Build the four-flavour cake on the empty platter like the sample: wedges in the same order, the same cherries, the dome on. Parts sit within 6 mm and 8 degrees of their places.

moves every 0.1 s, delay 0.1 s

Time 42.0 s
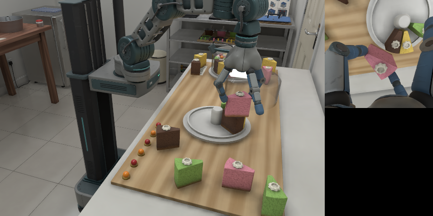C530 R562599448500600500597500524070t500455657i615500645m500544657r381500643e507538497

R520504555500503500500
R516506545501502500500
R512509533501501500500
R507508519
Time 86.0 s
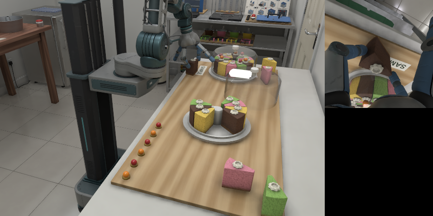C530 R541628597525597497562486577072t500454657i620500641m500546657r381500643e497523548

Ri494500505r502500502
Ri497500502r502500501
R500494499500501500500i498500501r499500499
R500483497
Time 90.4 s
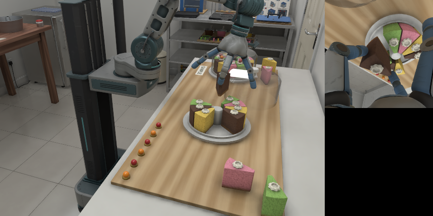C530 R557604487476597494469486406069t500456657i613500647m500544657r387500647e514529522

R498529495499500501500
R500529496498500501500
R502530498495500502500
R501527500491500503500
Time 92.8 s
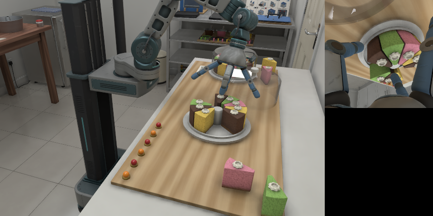C530 R561613492479594474475469408089t500445657i622500640m500553657r377500639e514528528

R514461546510477497500t500501500m500500501r499500499
R516468554513473500500m500502500
R521477557514470502500m500502500r499500499
R527485556515467503500
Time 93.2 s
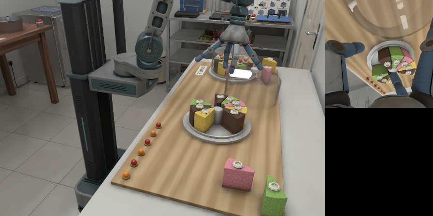C530 R570598516489598486517488402088t500447657i624500638m500553658r376500638e509525534

R531490552514466501500
R534493548513466497500
R536496545512466494500e508507492
R536497543510466491500e512508493
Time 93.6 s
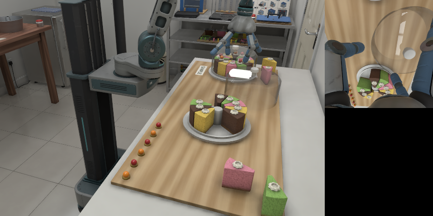C530 R582596535495600497556500417088t500447657i624500638m500554657r376500638e513526534

R538500542509466490500
R540502542509466488500
R543504541508466487500
R546506539506467486500
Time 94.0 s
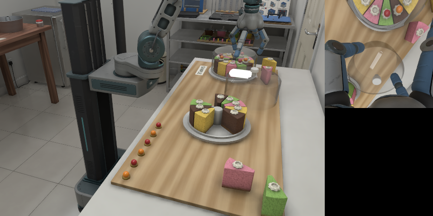C530 R598596552509599509589496454088t500447657i624500638m500554657r376500638e522530536

R550509537504468486500
R555513533503469486500
R558518526502472486500
R552524518501478488500
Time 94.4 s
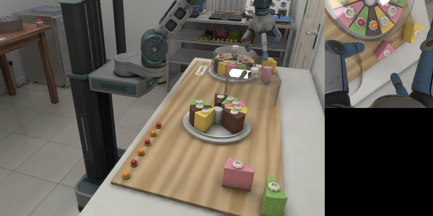C530 R620600566521596520598479496088t500447657i624500638m500554657r376500638e537538540

R542529512501484490500
R528530507501490493500
R516527503500495496500
R507517500
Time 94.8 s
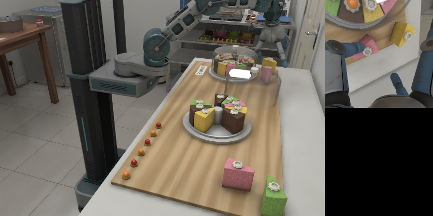C530 R633612570526593524595470512088t500447657i624500638m500554657r376500638e546547542

hold
hold
hold
hold
R501511499e501507497
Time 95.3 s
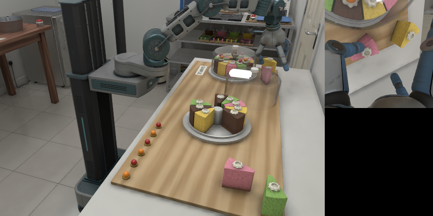C530 R633613570527593524595470512088t500447657i624500638m500554657r376500638e546547542

R501523499
R501531498
R501532500
R500530500
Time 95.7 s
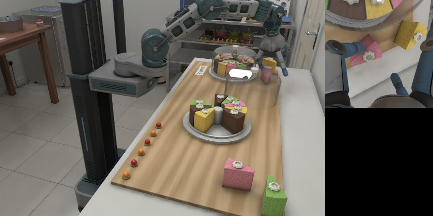C530 R634623570527593524595470512088t500447657i624500638m500554657r376500638e547551541

R500526499
R500515499
hold
hold
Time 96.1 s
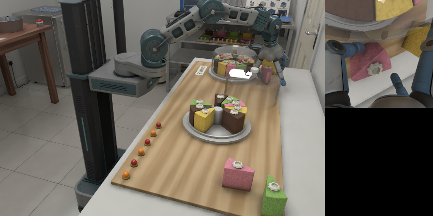C530 R634631570527593524595470512088t500447657i624500638m500554657r376500638e548553541

hold
R500500500
R502500498
R507500495
R512500492
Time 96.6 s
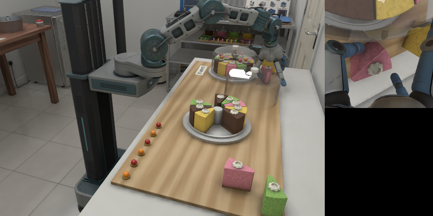C530 R635631569527593524595470512088t500446657i624500638m500554657r376500638e549554541

R515500490
R515500490
R515500489
R514500490
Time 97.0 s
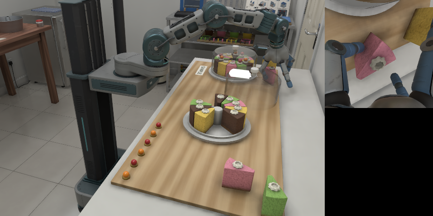C530 R642631564527593524595470512088t500446657i624500638m500554657r376500638e554559540

R513500491
R508496495
R501489500501500500500
R497478502
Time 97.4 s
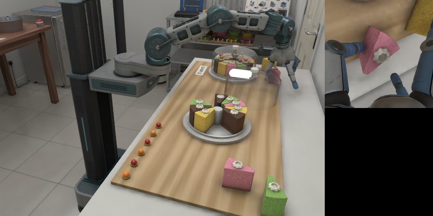C530 R644628563527593525595470512088t500446657i624500638m500554657r376500638e557561540

R497469501
R499465501
R500467501
R500476500
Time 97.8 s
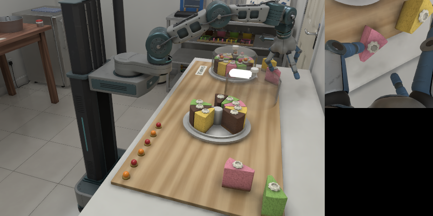C530 R644615563527593525594469512088t500446657i624500638m500554657r376500638e557557541

R500489500
hold
hold
hold
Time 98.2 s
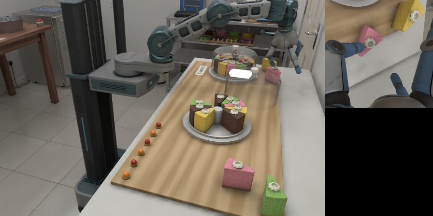C530 R644613563527593525595470512088t500446657i624500638m500554657r376500638e558557543

R498494498500504500500
R495486497501510500500e486487495
R492480497502520503500e487484500
R492478499504528507500
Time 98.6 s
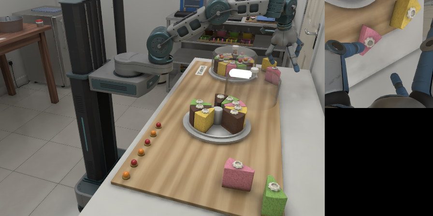C530 R642607562529593521596473492088t500446657i624500638m500554657r376500638e554553542

R492481504504533509500
R491486507504535509500
R490496506504535510500
R492508506503535512500
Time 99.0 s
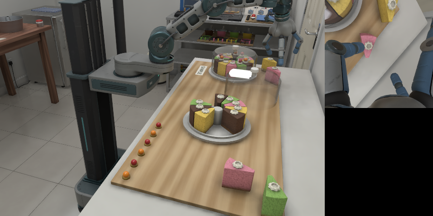C530 R638603564525596515585485450088t500446657i624500638m500554657r376500638e552547548

R496516506502535513500
R497518505502535512500
R498519502501535510500
R499521501499534507500
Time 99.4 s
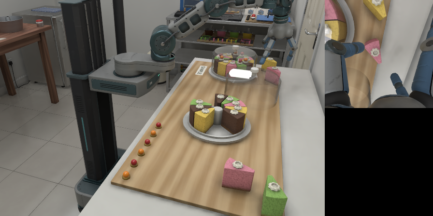C530 R636612565513599507546500411088t500446657i624500638m500554657r376500638e556551555

R499521501499526505500
R500517501499517503500
R500510500499509501500
hold
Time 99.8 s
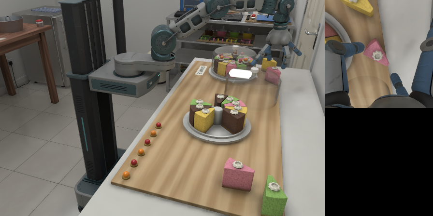C530 R636618566510599503524500403088t500446657i624500638m500554657r376500638e557552559

R500499500
hold
hold
R501510500
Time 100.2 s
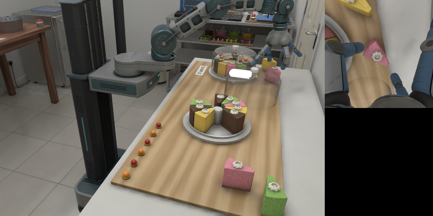C530 R636618565510599503525500403088t500446657i624500638m500554657r376500638e557552559

R502520500500499500500
R502524500
R502520501
R501512501
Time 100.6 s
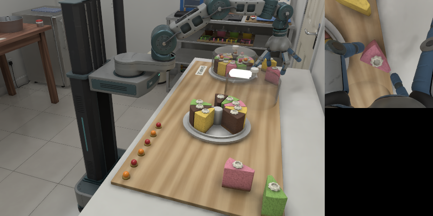C530 R637627566510599503525500403088t500446657i624500638m500554657r376500638e558554559

hold
hold
Rt500505500m500495500
hold
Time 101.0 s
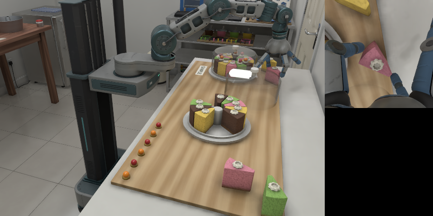C530 R637627566510599503525500403087t500447657i624500638m500553657r376500638e559554559

Rt500505500m500495500
Rt500505500m500495500
Rt500505500m500495500
Rt500505500m500495500
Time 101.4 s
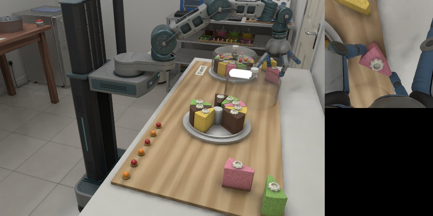C530 R637627566510599503525500403073t500455658i624500638m500547658r376500638e559554559

Rt500500501m500499500
Rt500501500i499500501m500496499r501500501
Ri497500502r503500503
Rt500503499i497500503m500495499r504500503
Ri496500503r503500503
Ri494500505r503500502
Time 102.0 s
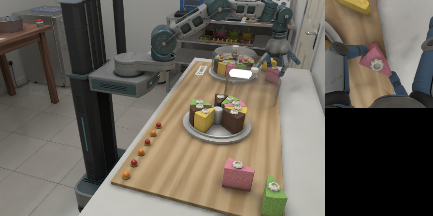C530 R637627566510599503525500403072t500455657i621500641m500546657r379500641e559554559

Ri496500504r505500504
Ri496500503r504500503
R499493500r504500503
R499482499i499500500m500497500
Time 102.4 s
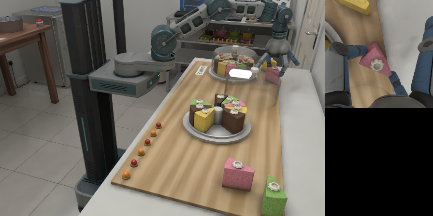C530 R637625566510599503525500403071t500455657i615500645m500545657r384500645e559554559

R496467496500499500500t500503500i499500500
R491455492500498500500
R482448485500497500500
R471447476500496501500
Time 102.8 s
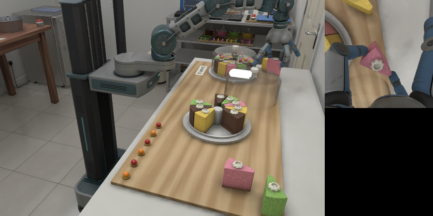C530 R633609563511599503528500404070t500456658i615500645m500545658r385500645e554548557

R461453468500495501500
R455461462500494501500e459467470
R450470460500493501500m500495499
R447476457500492501500
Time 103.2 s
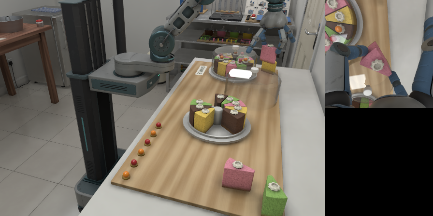C530 R616592548510599503536499407070t500456658i615500645m500545658r385500645e538534546

R446482457501492501500
R445486456501492501500
R444491454500492501500
R444496455500491501500
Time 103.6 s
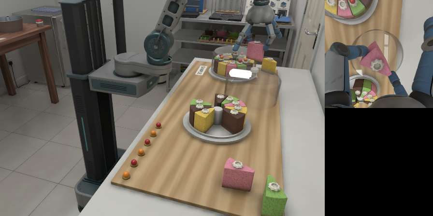C530 R594585529510599505546499411069t500456658i615500645m500544657r385500645e518525537

R444501456500491501500
R445505454500492501500
R445507454500493501500
R445508455500493501500
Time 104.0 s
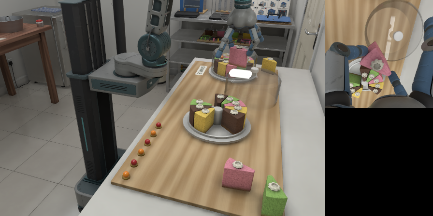C530 R569587508509599506558499418069t500456658i615500645m500544657r385500645e499522531

R446511456500493501500
R446514456500494501500
R449517458500495501500t500503499e472500489
R455521463500496501500
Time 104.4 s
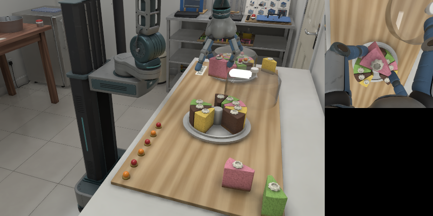C530 R550592492509599507564500423068t500456658i615500645m500544657r385500645e485522527

R466525472500497501500
R479526482
R490520491
R496509497
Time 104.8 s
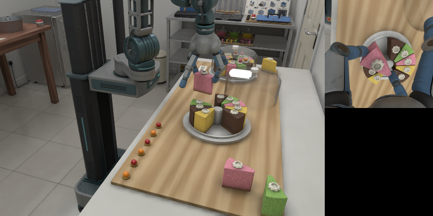C530 R539602484508599508566500425068t500457657i615500645m500544657r385500645e481522524

R499502500
hold
hold
hold
hold
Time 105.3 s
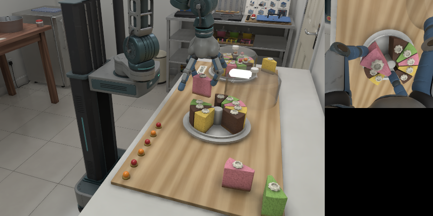C530 R539603484508599507566500425067t500457657i615500645m500544657r385500645e481522525

R501510499
R502521498499499500500
R503529497
R503530497498500499500
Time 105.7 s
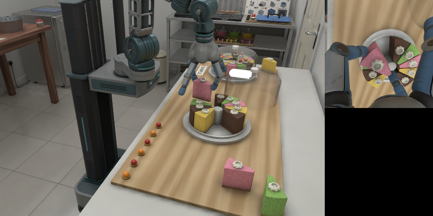C530 R540612483508599506567500426067t500457657i615500645m500544657r385500645e483522523

R501530498495501496500
R498527500492500493500
R495519502491500492500
R494512504491500492500
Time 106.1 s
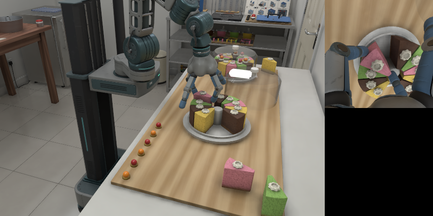C530 R539622482517598496566486426067t500457657i615500645m500544657r385500645e481522524

R497506503494500495500
R499502502m500497500
Rt500501500m500499500
Rt500499500m500501500
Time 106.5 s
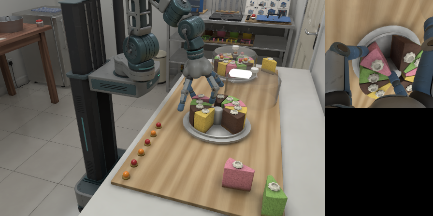C530 R539623483520598492565481427068t500457657i615500645m500544658r385500645e478522527

Rt500496500m500503500
Rt500494500m500505500
Rt500487500i505500497m500513500r496500497
Ri506500496m500511500r493500495
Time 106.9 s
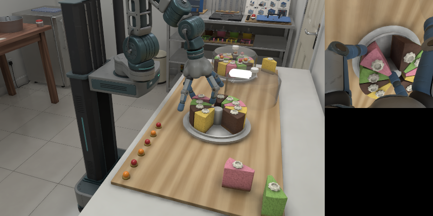C530 R539623483520598493565481427080t500450657i616500645m500549658r385500645e478522527

Ri507500495r493500494
Ri505500496r494500495
hold
Ri502500498
hold
